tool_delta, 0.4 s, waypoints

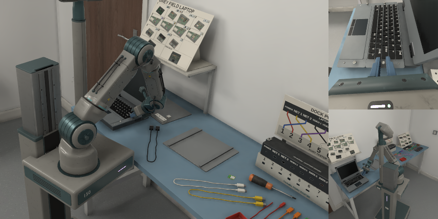R -79 961 1661, -52 69 51, 70 -1 72, 14. Base. Camera 1013, 4 48 87, 100 -8 0

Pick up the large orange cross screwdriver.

R505499495500500500501 B500500500
